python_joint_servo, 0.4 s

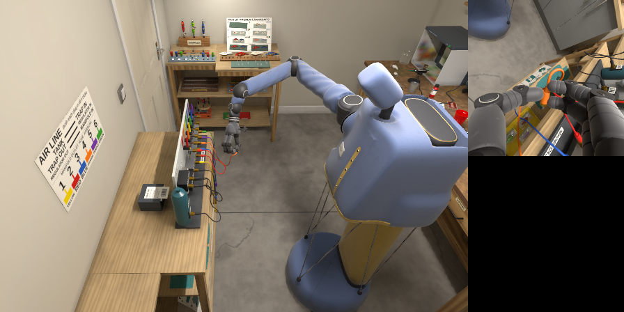R joints 80 74 -84 116 -56 22 81, 653 -307 922, 8 65 -75, 53 61 59, 5, tips 0 -15 158, 15 11 160, -15 12 160. Torso joints 649. Base. Camera 657 934 2076, -1 -73 -69, -100 1 0
arm.servo_j([1.394, 1.300, -1.469, 2.030, -0.969, 0.384, 1.405])
arm.gripper.move(0.005)
arm.move_thumb(0.000, -0.015, 0.158)
arm.move_index(0.015, 0.011, 0.160)
arm.move_middle(-0.015, 0.012, 0.160)
torso.move(0.649)
base.move(0.000, 0.000, 0.000)

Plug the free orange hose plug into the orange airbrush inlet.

arm.servo_j([1.623, 1.078, -1.449, 2.006, -1.404, 0.324, 1.167])
arm.gripper.move(0.000)
arm.move_thumb(0.000, 0.002, 0.147)
arm.move_index(0.015, -0.003, 0.152)
arm.move_middle(-0.015, -0.002, 0.152)
base.move(0.000, 0.000, -0.001)
